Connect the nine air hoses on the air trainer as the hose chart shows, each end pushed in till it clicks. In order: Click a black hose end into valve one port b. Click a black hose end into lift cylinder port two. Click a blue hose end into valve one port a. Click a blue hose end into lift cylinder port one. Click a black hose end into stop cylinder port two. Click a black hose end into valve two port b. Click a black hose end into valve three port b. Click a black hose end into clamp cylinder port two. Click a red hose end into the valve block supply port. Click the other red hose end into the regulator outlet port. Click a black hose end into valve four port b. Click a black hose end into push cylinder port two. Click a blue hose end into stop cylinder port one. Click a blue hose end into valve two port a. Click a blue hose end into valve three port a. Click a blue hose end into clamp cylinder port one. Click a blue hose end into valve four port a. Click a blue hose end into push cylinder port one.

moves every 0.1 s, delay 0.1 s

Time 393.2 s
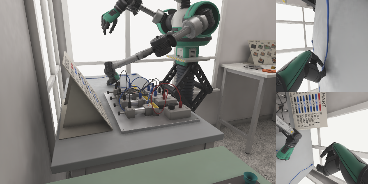C518 R454500549470581550432519429014t515526625i515568625m506543574r490540566l478539559e492452626 L451586564446568550433501425001t515464623i516439624m507456564r490460558l479459552e531517505

Lt501493498r499499499l500499499
L499506499
hold
L499505499t502490497i502511496r500498499
L502499497t502489497i502513496
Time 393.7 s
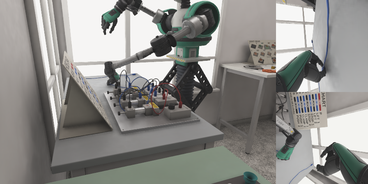C518 R454500549470581550432519429014t515526625i515568625m506543574r490540566l478539559e492452626 L451586564446568550433502425001t515464623i516439624m507455563r490459557l478458551e531517505

R499501499499499500500 L504490494t502488496
R501501497498498500500 L509475490496499501500i502513496
R503502495497497500500 L515463487493498503500t501492498i501508498
R505504492496497500500 L521457482490496504500t501494498i501507498
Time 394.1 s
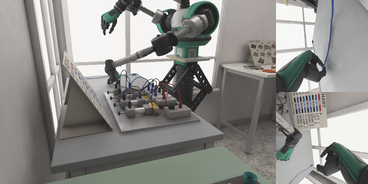C518 R453501549470582548433518428014t515526625i515568625m506543574r490540566l478539559e491452627 L453579561445569546434498425001t515464623i516440624m507455563r490457556l478458551e535511492

R505506489496497500500 L524455478490495504500t501492498i501509497
R505507486496496500500 L525456475492492504500t501494498i501507497
R505508484496496499500 L526459472495490503500t501496499i501505498
R505509482496496499500 L526462468499488502500t501494498i501507498
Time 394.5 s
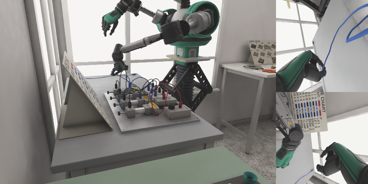C518 R455504543467585542437513423014t515526625i515568625m506543574r490540566l478539559e491454626 L463561551436571531443483420001t515464623i516440624m507455563r490457556l478458551e546494473

R505510481495497500500 L527464465502486501500t500492498i501509498
R506510480495497500500 L527467463505484499500t501490497i502510497e549479470
R507511480496496500500 L526470461509483497500t501488496i502512496e552486475
R507511480496496500500 L525472459513481496500t501487495i502513495
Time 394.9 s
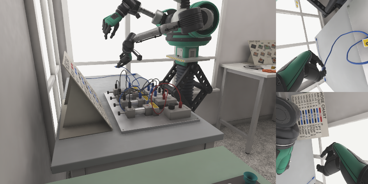C518 R458508535466588535441509420014t515526625i515568625m506543574r490540566l478539559e490457622 L474547536430569519462486409001t515464623i516440625m507455563r490457556l478458551e566486461

R507511479495496500500 L525474457515480495500
R507512479495496499500 L525479456517479493500t501486495i502514495
R507512479496496500500 L523481456519479492500
R506510480496497500500 L520484457520479491500
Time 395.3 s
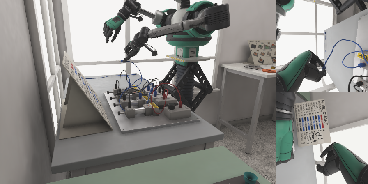C518 R460513526465590527446505416014t515526625i515568625m506543574r490540566l478539559e490460617 L485537518431571514490510401001t515463623i516440624m507455563r490457556l478458551e591486456

R506510481496497500500 L519487459520479490500
R505509482496497500500 L517490461520479490500
R505509483496497500500 L516492462520479489500
R505509484496498500500 L515494462520480489500
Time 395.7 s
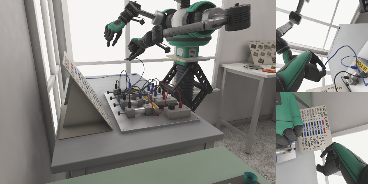C518 R462517518464591521449500414014t515526625i515568625m506543574r490540566l478539559e491463612 L493532502437576516523537410001t515463623i516440625m507455563r490457556l478458551e608485458

R505509485497498500500 L515495463520480488500t501491497i501509497
R504508485497497500500 L514497465520480488500t501496499i501505499
R505508485497497499500 L513499465520480488500e521500506
R504507486497497499500 L512501466520480487500e518500506
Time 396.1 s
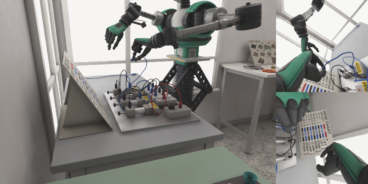C518 R464521511463592516452496412014t515526625i515568625m506543574r490540566l478539559e491466608 L499530487445581522553554435001t515464623i516440625m507455563r490457556l478458551e618484461

R504507486497498500500 L511502467520481487500t501494499i501506498e515500506
R504506487496498500500 L511503467519481486500e512498505
R504508487497498500500 L511506468519481486500
R504506488497497500500 L510507469519481486500
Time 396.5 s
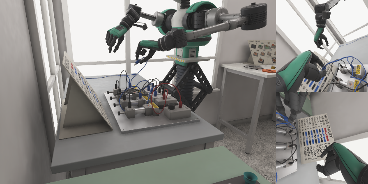C518 R466524505464593511455493411014t515526625i515568625m506543574r490540566l478539559e492468605 L505531473454583532578555470001t515464624i516440625m507455563r490457556l478458551e624484463

R504506488497497500500 L509510469519481485500
R503506489497498500500 L508512470519481485500
R504506488497498500500e500513496 L508514470519481485500
R504506489497497500500e499515496 L507517471519481484500
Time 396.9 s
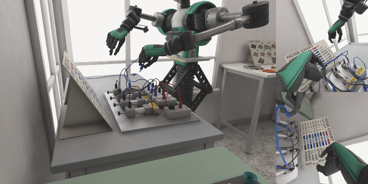C518 R468527500464593506458490410014t515526625i515568625m506543574r490540566l478539559e493472602 L508536461461581544591540507001t515464624i516440625m507455563r490457556l478458551e624481463

R503506490497497500500e499515498 L507520471518482484500
R503505490496498500500e500512497 L506525473518482484500t501492497i501508498
R503504490496498500500e500513498 L505529474517483484500t501490496i501510497
R502504492497497500500e499514500 L505535478513488488500t501489496i501511496
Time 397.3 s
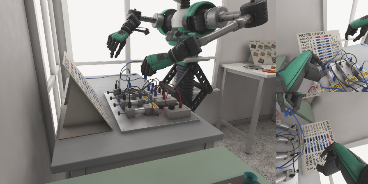C518 R469529495464593500461485409014t515526625i515568625m506543574r490540566l478539559e492477601 L511545449467576556592512538001t515464624i516440625m507455563r490457556l478458551e620481461

R502504494497497499500e498514502 L504538482507493493500t501488496i502513496
Re499510501 L502534488t501490497i502511497
R501500499498499500500 L501526494t501491497i502509497
R500500500e499508502 L501518498t501490497i502512496
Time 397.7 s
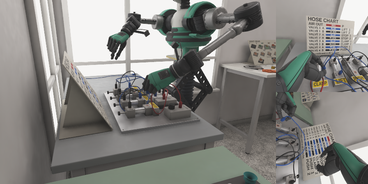C518 R469530492464593496464483408014t515526625i515568625m506543574r490540566l478539559e492481601 L512559443468573561588500547001t515464623i516440625m507455563r490457556l478458551e613485459

R501502500499499500500e499511501 L501514500t501491498i501510497
L500508500t500495499i500507498
L500502500
R500500501 Lt500493498i501507498
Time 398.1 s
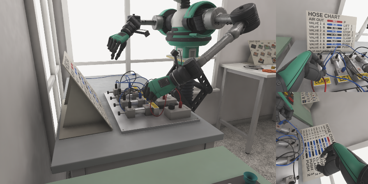C518 R470531492464593495465481408014t515526625i515568625m506543574r490540566l478539559e492484602 L513564442468573560588500547001t515464624i516440625m507455563r490457556l478458551e611486459

Lt501493498
hold
hold
hold
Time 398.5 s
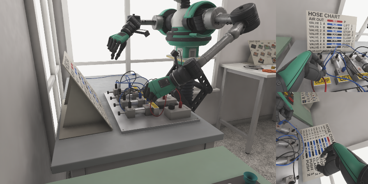C518 R470531492464593495465481408014t515526625i515568625m506543574r490540566l478539559e492484602 L513564442468573560588500547001t515464624i516440625m507455563r490457556l478458551e612486459

L500501499503500502500
L499502499505500504500
L499504499504500503500
L500505500
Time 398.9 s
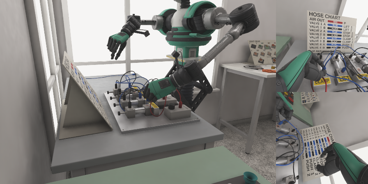C518 R470531492464593495465481408014t515526625i515568625m506543574r490540566l478539559e492484602 L512565442466569563588501547001t515464624i516440625m507455563r490457556l478458551e610487458

hold
hold
L500500500
hold
hold
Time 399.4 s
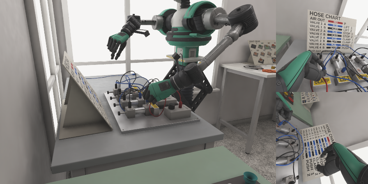C518 R470531492464593495465481408014t515526625i515568625m506543574r490540566l478539559e492484602 L512566442465569564588501547001t515464624i516440625m507455563r490457556l478458551e609487458

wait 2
L500502501
L500504501
L500504501
L500502500
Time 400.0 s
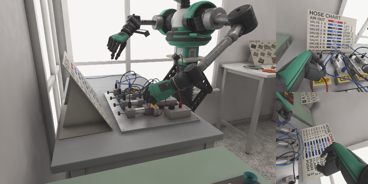C518 R470531492464593495465481408014t515526625i515568625m506543574r490540566l478539559e492484602 L512567442465569564588501547001t515464624i516440625m507455563r490457556l478458551e609488458

L500502500
hold
hold
L500501500t500492497i501509497
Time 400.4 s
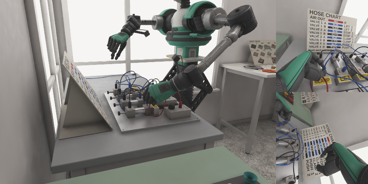C518 R470531492464593495465481408014t515526625i515568625m506543574r490540566l478539559e492484602 L512567442465569564588501547001t516464624i516440625m507455563r490457556l478458551e608488458

Lt501490497i502511497
Lt500488496i502513496
Lt501487495i503514495
Lt501485495i503516494
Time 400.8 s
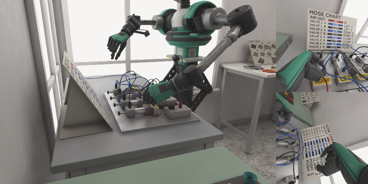C518 R470531492464593495465481408014t515526625i515568625m506543574r490540566l478539559e492484602 L512568442465569564588501547001t516464624i516441625m507455563r490457556l478458551e608488458

Lt501484495
Lt500489497i501511496
Lt501485495i502515495
L501501500501500502500t502477490i503523490
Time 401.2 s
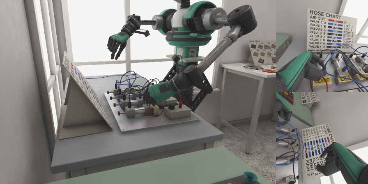C518 R470531492464593495465481408014t515526625i515568625m506543574r490540566l478539559e492484602 L512568442465569564588501547001t516464624i517441625m507455563r490457556l478458551e608488458

L502501499502500503500t502475489i504525489
Lt502475489i503526488
L501502500
hold
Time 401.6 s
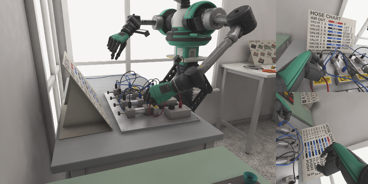C518 R470531492464593495465481408014t515526625i515568625m506543574r490540566l478539559e492484602 L513568442463567565588503547000t516463624i516441625m507455563r490457556l478458551e608488458

L501503500
L501503500
L501504500
L501504501
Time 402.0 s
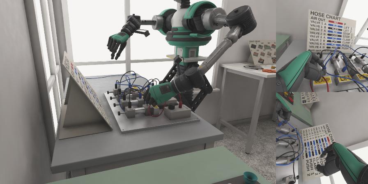C518 R470531493464593495465481408014t515526625i515568625m506543574r490540566l478539559e492484602 L513568442463567565588503547000t516463624i516441625m507455563r490457556l478458551e608489458

L501504501
L501506501
L501507501
hold
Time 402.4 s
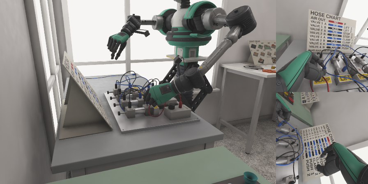C518 R470531493464593495465481408014t515526625i515568625m506543574r490540566l478539559e492484602 L513569442463567565588503547000t516463624i516441625m507455563r490457556l478458551e607489458

hold
hold
L501504500t503473488i505528487
L501505500
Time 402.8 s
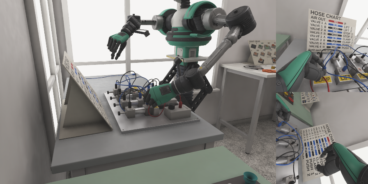C518 R470531493464593495465481408014t515526625i515568625m506543574r490540566l478539559e492484602 L513569442463567565588503547000t516463624i516441625m507455563r490457556l478458551e607489458

L501507500
L502509501
L503511501
L503512502
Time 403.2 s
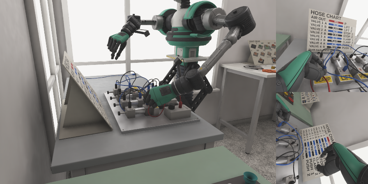C518 R470530493464593495465481408014t515526625i515568625m506543574r490540566l478539559e492484602 L513570441462566565588504547000t519462624i516441625m507455563r490457556l478458551e607490458

L502512502
L500509505t500481491i504522489
L500507506i504523489
L499504507t499488494i503518492
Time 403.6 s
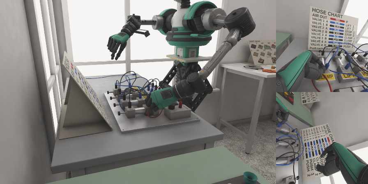C518 R470531492464593495465482408014t515526625i515568625m506543574r490540566l478539559e492484602 L514573440463567564588503548000t518454621i517445624m507455563r490457556l478458551e606490458

L499503507t498502501i500503499m499501511r500503509l501503508
Lt498501501i498504498m500501509r500503508l501502507
Lt498502501r500501506l501501505
Lm500499500
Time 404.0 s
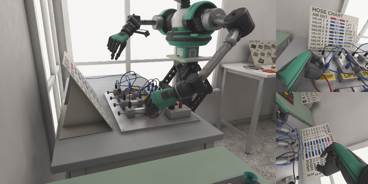C518 R470531492464593495465481408014t515526625i515568625m506543574r490540566l478539559e492484602 L514573441463567564588503548000t516454621i517443625m507456572r490460564l479460558e606490458

Lm500500499r500500499l500500499
R499500500 Lr500500499
hold
L499501504t500504501i500503499
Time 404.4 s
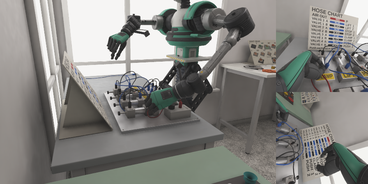C518 R470531492464593495465481408014t515526625i515568625m506543574r490540566l478539559e492484602 L514573441463567564588503548000t516454621i517443624m507456571r490459563l479460557e606490458

L500500501t499510502i499498500m500500502r500500502l500500501
Lt499516503i498493501l500500502
L500500501t499515503i499492501m500500502r500500502
Lt498513502i499492501m500500502r500500502
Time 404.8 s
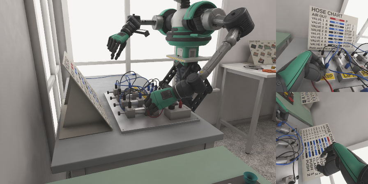C518 R469531493464593495465481408014t515526625i515568625m506543574r490540566l478539559e492484602 L514573441463567565588503547003t517466624i516439625m507456573r490459565l478461558e605491458

Lt497511501i499493501l500500501
hold
Lt496507500
L499497501
